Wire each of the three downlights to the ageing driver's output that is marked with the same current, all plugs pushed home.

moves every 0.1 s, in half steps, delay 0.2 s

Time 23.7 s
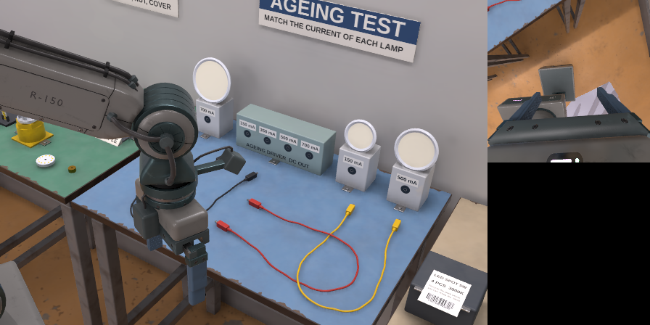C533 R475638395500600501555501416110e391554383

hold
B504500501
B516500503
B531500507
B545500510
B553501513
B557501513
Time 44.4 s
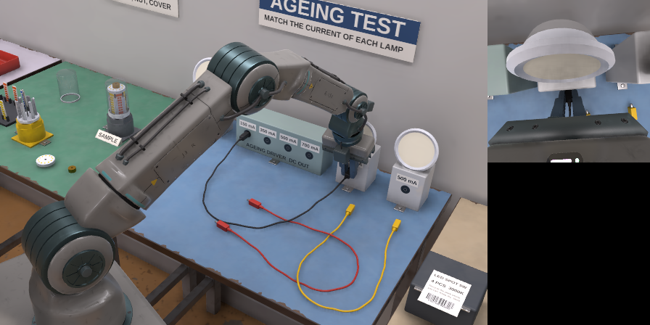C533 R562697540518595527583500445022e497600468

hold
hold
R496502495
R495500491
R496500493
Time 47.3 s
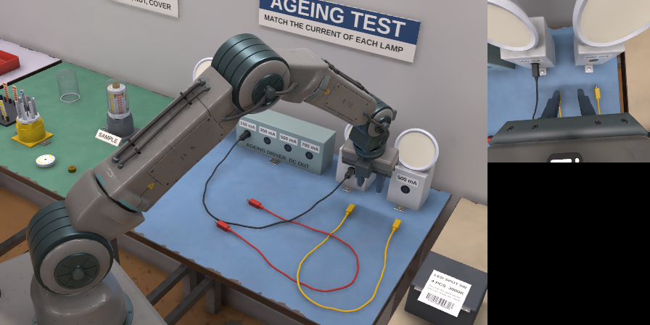C533 R573691513518594529585500447034e502592449

R549520468500498500500
R533514483
hold
hold
R498498501
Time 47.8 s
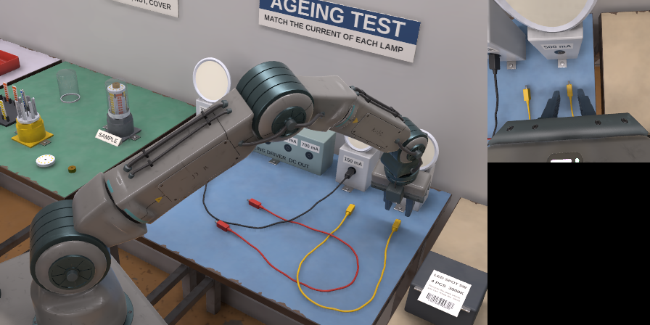C533 R584696504517594530586500449034e509599444

hold
R500512500
R500532503500498500500
R501544504
R501542504500498500500
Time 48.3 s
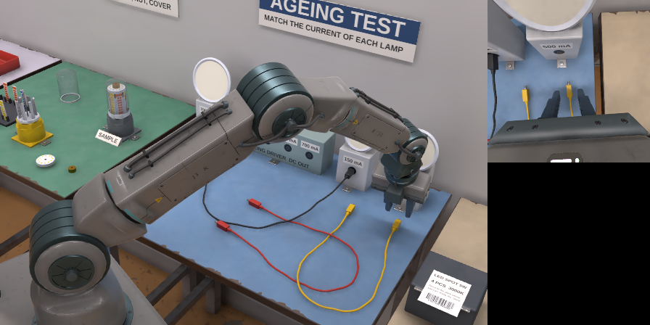C533 R584699505517594530586500449034e510601445

R500536503
R500528500
R499520498
hold
R500502500
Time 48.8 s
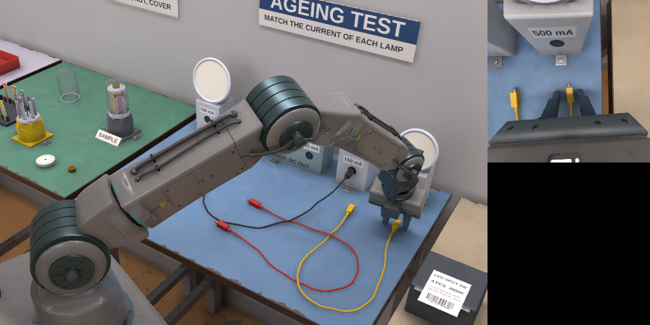C533 R584708505517594530587500450034e512606446

R500502500500498500466
hold
hold
hold
hold
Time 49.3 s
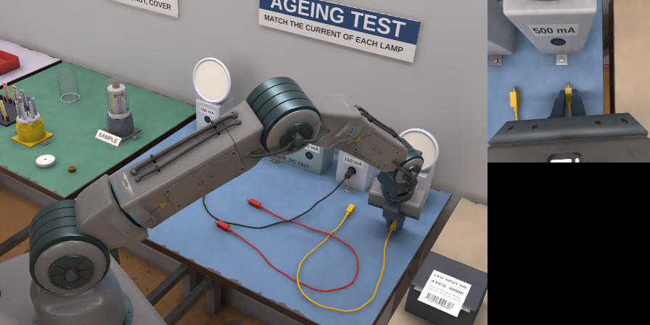C533 R584708505516594530587501451012e512606446

hold
R502474499499502498500
R500444497
R488418495500506500500
R481418495501508502500
R492460519500506500500
R510510544500506500500
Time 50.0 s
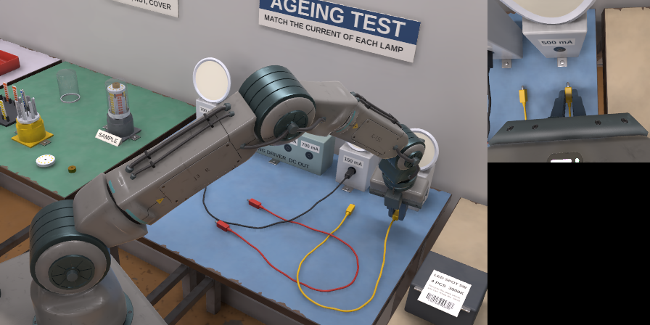C533 R583695504518594529585500448012e507596444

R524534551
R522526539
R512512521
hold
hold
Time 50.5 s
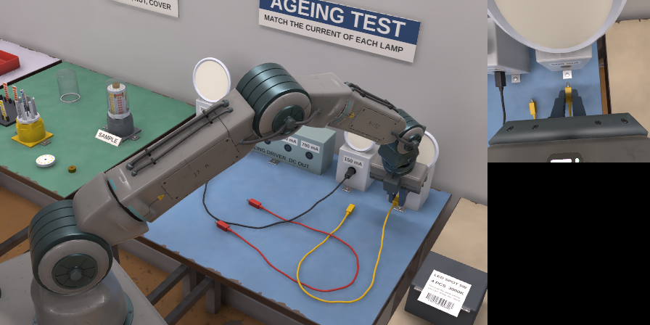C533 R586697514519594529584500445012e509604452

hold
hold
R507500512
R515500524
R513502523
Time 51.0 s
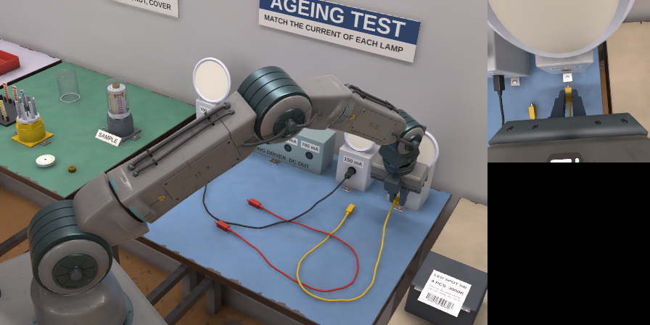C533 R586697514519594529584500445012e509605453

R511498517
R510498512
R509500514
R509500514
R512500518
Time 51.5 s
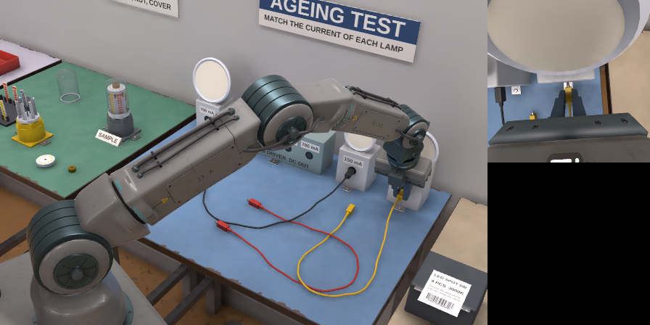C533 R589697519518594529584500445012e511611456

R515500521
R518500524
hold
R512500518
hold
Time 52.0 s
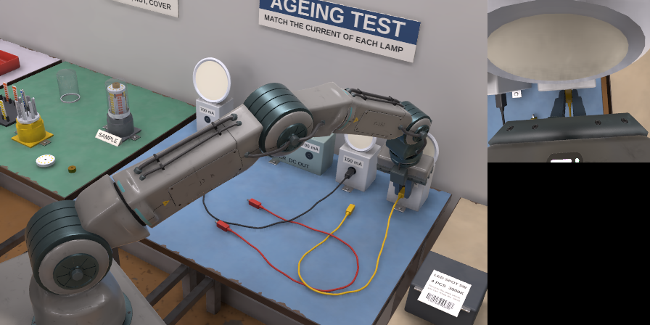C533 R590697521517595527584501445012e511615458

hold
R508500509
R501500502
R500500500
R502500499
hold
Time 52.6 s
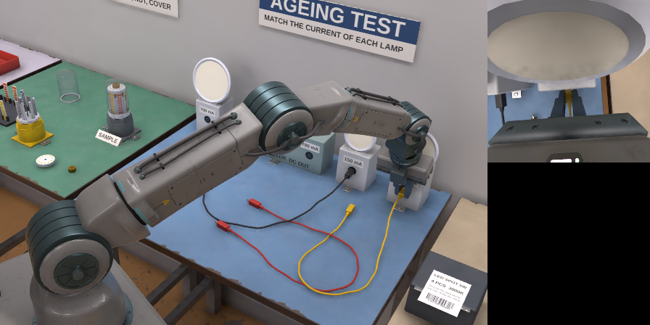C533 R590697521518594528584500445012e511612457

hold
R498500501500500500522
R500500500
hold
hold
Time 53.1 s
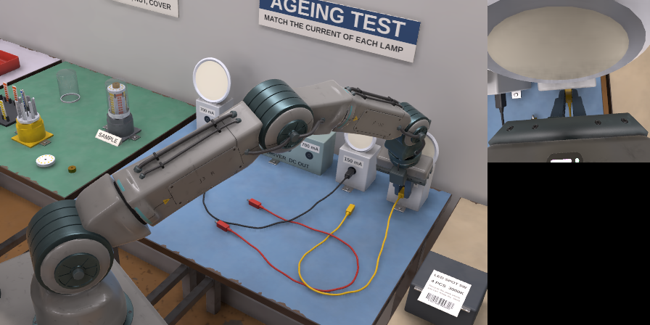C533 R590697521519594528583500445029e511612457

R493488495
R480466488
R453462487500498500500
R420480488500496500500
R403502492500494500500
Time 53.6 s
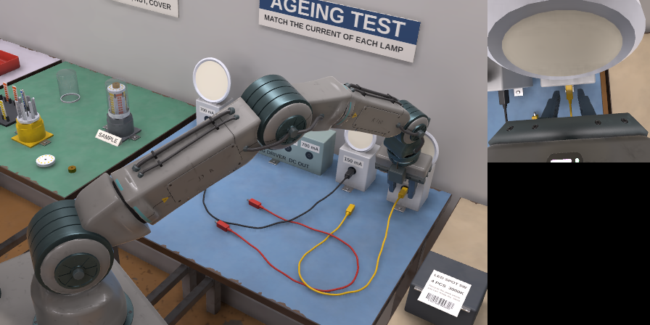C533 R587693519519594529584500445034e507604455

R402516495500494500500
R418522498500494500500
R438518500
R460512499500498503500
R483506498
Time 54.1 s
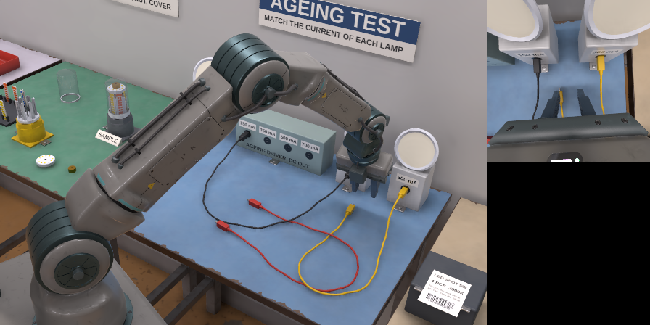C533 R564695518518594529586499449034e498589452

R497502500
hold
hold
R501520502
R503542503
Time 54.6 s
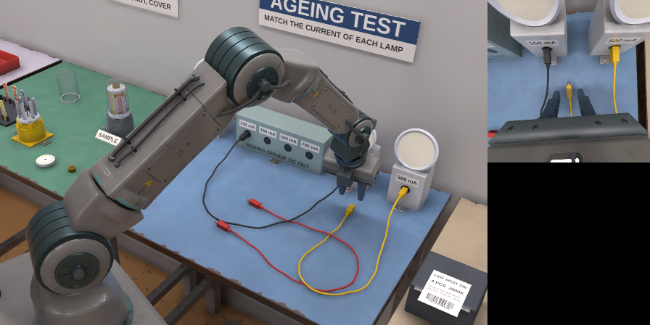C533 R560696518517594529586500450034e497589452

R503548503
R501540502
R500532500
R500524500
R500512500
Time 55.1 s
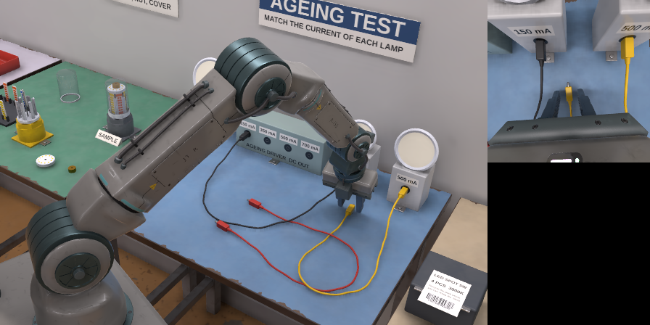C533 R560706518517594529586500450034e501595455

hold
hold
R500502500500500500466
hold
hold
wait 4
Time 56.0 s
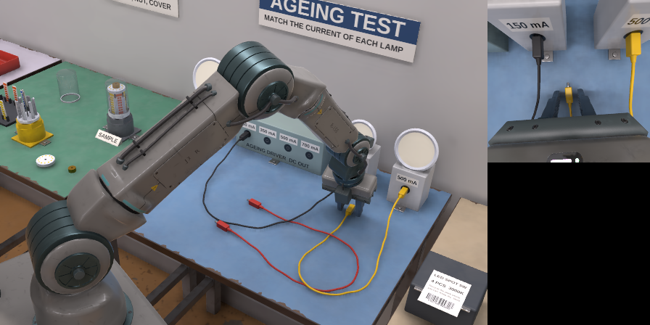C533 R560708519516594530587501450012e502595455

R502502499
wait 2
R494472502
R484442506
R456426518
R429432530500502500500
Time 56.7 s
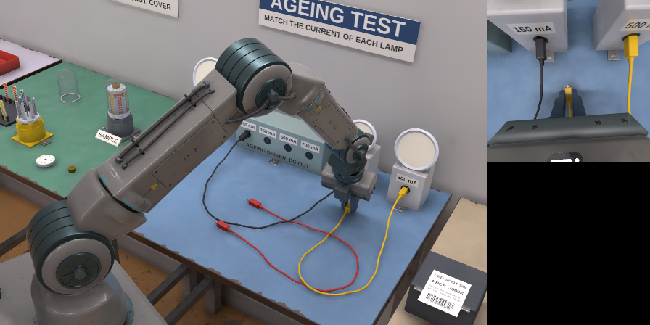C533 R559702519517594530586500450012e499591454

R405450539500504500500
R389470545500504500500
R381486551500504500500
R382496556
R395504568500502500500
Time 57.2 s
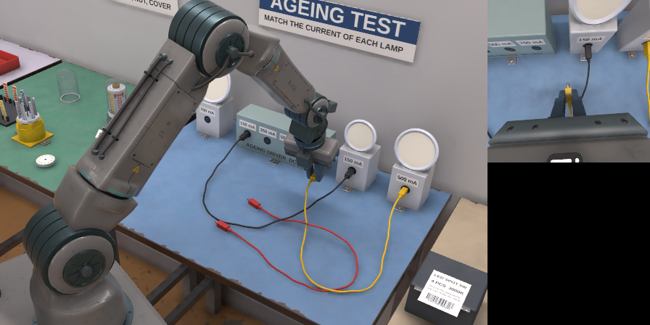C533 R533690530518594529585500447012e480578460

R417512582500504500500
R459522588
R500526585
R524526566
R527520548
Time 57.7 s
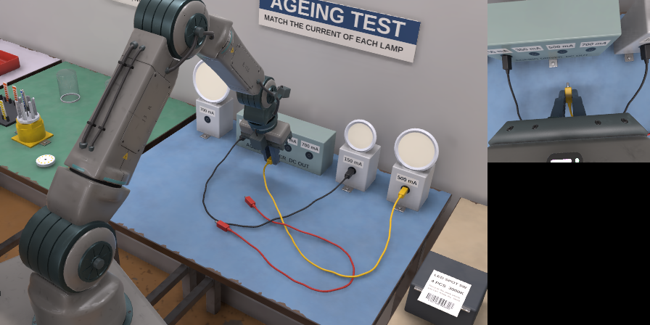C533 R516694551519594528584500446012e470583476

R516510526
hold
hold
R499498498
R501498502
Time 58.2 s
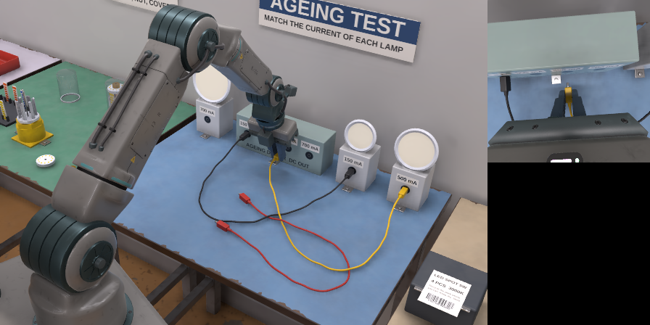C533 R520697558519594529584500445012e472589480

R506498508
R513498515500502500500
R513500515
R510500515
R509498514
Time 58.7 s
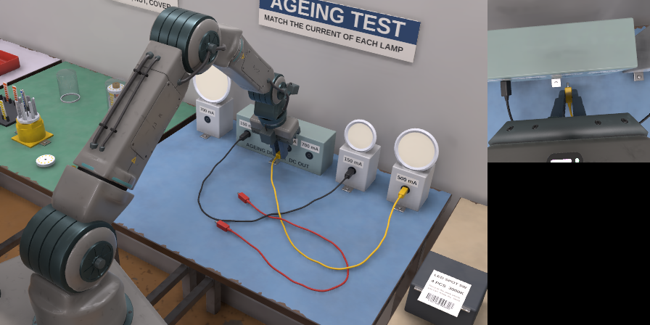C533 R522697560519594528583500445012e473591482

R509500514
R509500514
R510498515
R512498518
R514498520
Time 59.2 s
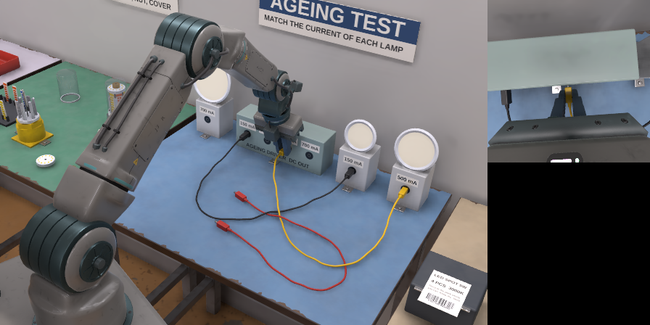C533 R524697563518594528583500445012e475594484

R511498517
hold
hold
R505498506
R500498500
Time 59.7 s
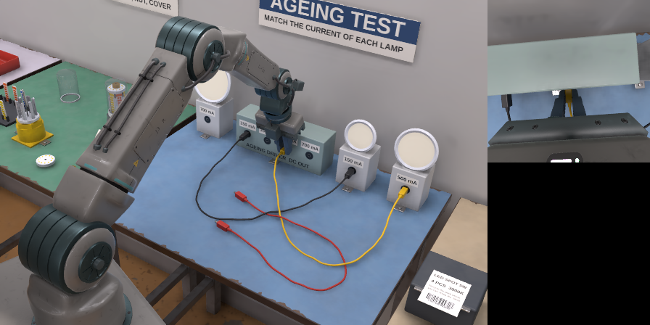C533 R524697564518595527583500445012e475595484

R499498498
hold
hold
R499498498500500500522
hold
hold
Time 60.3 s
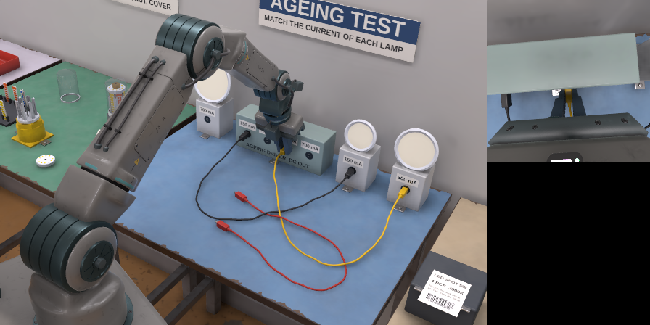C533 R524697564519594528583500445012e475594484

hold
R498488494
R492462484
R478448467500490500500
R462456448500472500500
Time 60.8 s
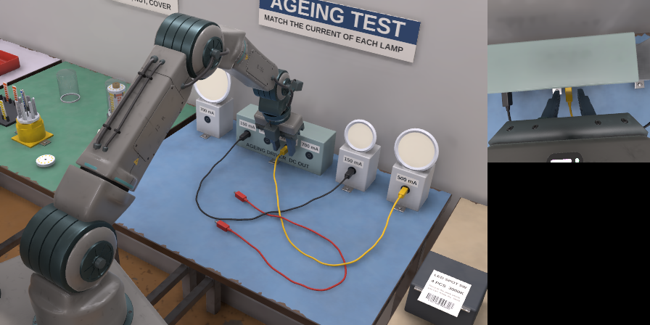C533 R524695563519594528583500445034e473591482

R459474438498450501500
R461492437498434501500
R465508438498424501500
R470514442498420501500
R476518442498420501500
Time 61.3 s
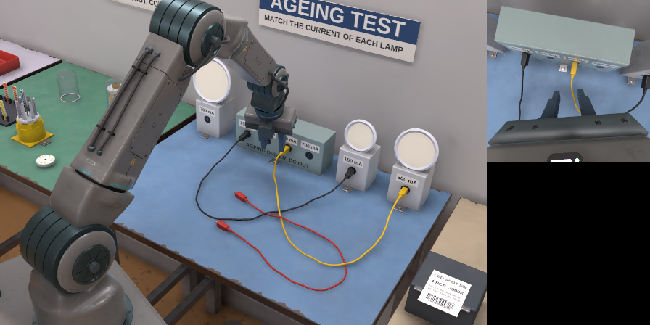C533 R514687548506594533598500483034e480580463

R477520441498420501500
R479524437500422503500
R482524434501426502500
R485524437500440500500
R487522446498458501500
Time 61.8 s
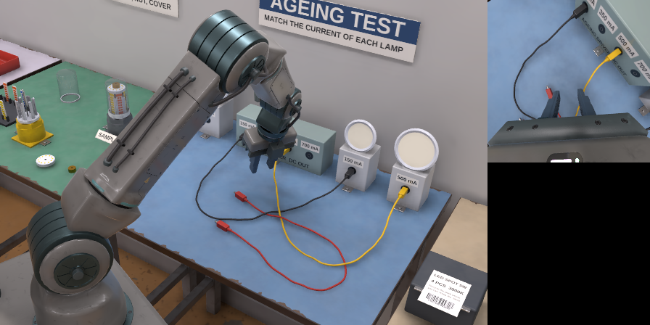C533 R507692532482594529584500554034e496584447

R491516464498478501500
R497508484500492500500
hold
hold
hold
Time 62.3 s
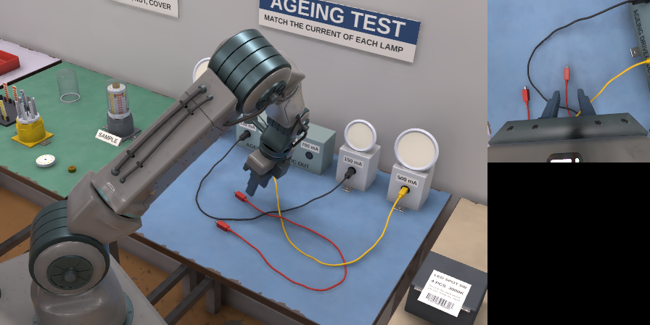C533 R505696522475594523567500575034e499586442

R486510511500506500500
R471520524500512500500
R463526531500514500500
R466528528500514500500
R475532520500510500500
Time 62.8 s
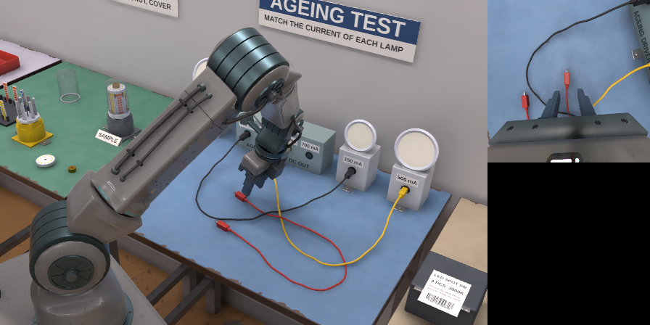C533 R501699526476594524571500571034e498586447

R486532511500506500500
R494528505
R498522501
R500512500
hold
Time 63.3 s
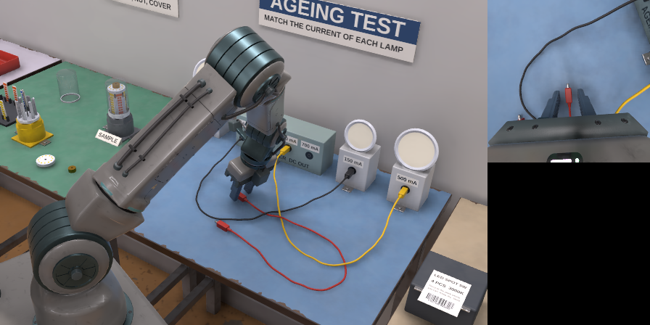C533 R496707529477594526575500566034e498590453

R500504500500500500466
hold
R504504502
hold
hold
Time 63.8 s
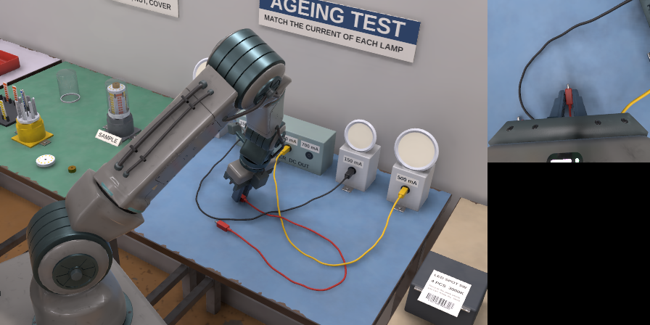C533 R496707529477594525575501566012e498590453

hold
R508478504502508499500
R515450506502520499500
R525432508500538500500
R537432511500556500500
R554446515500566500500
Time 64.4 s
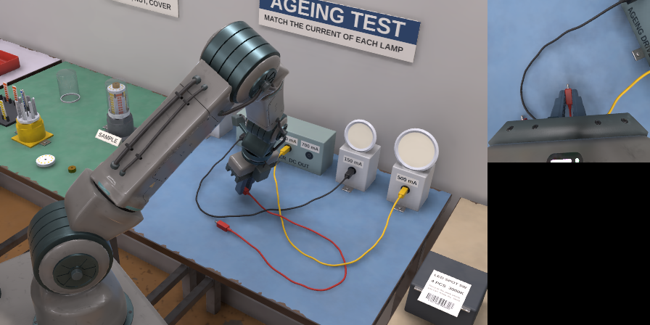C533 R499699530482594529585500553012e493584450

R565464516502570499500
R569482518502572499500
R572492521500572500500
R571502530500570500500
R569510536502568499500
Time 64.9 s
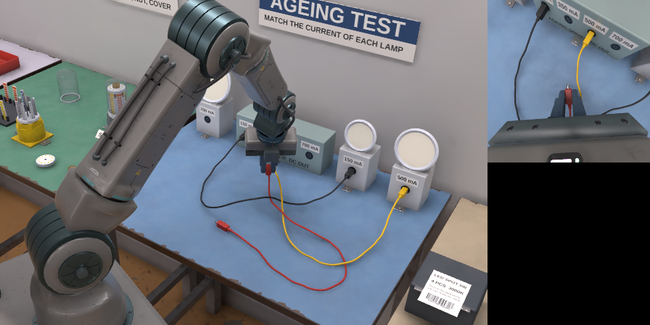C533 R516690535503594534600501490012e483578456

R563520544500560497500
R552524548500546497500
R538526546500526500500
R526522535500510500500
R515512519
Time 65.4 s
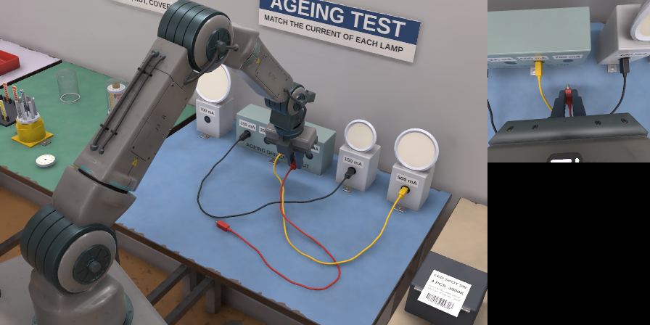C533 R531695547518594529584500446012e478587473

hold
hold
hold
R506502513
R512502524
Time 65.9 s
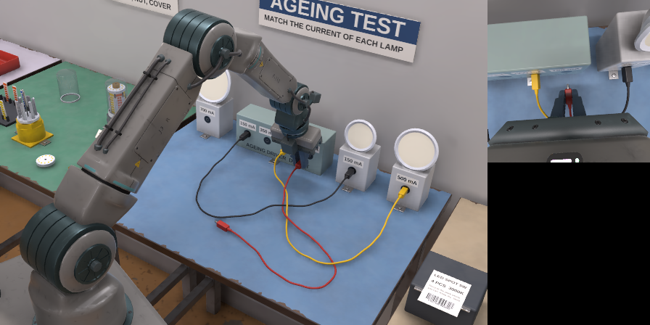C533 R533697549519594529583500445012e479589475

R513502523
R510500515
R510498512
R509500514
R509500514
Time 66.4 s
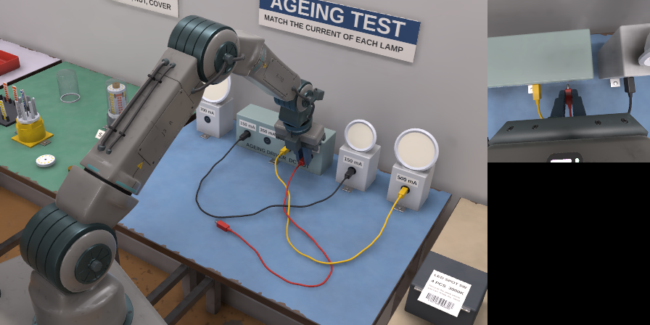C533 R536697554519594529584500445012e481593478

R510500518
R512500521502498499500
R513500523
hold
R511500517
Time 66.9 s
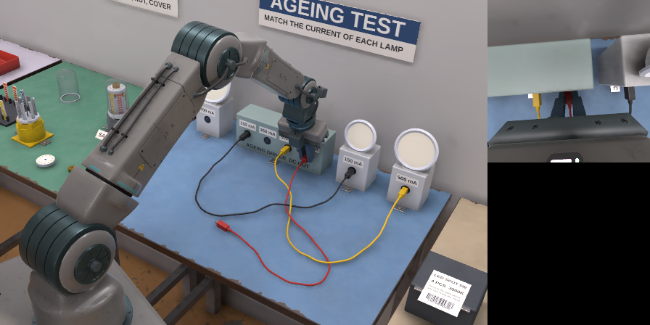C533 R538697556518595527584500445012e482596480

hold
hold
R505500509
R500500500
R499500498
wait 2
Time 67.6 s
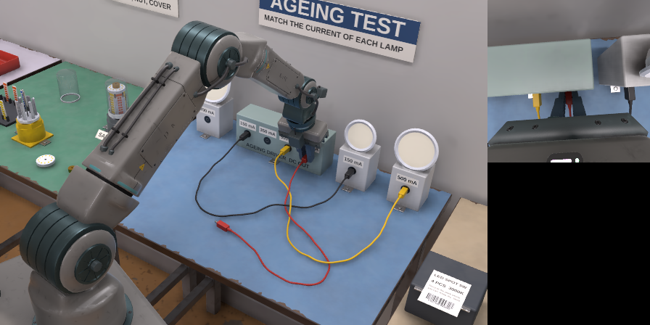C533 R538697556519594528584500445012e482595479

R500500500500500500522
hold
R499500498
hold
R496486495
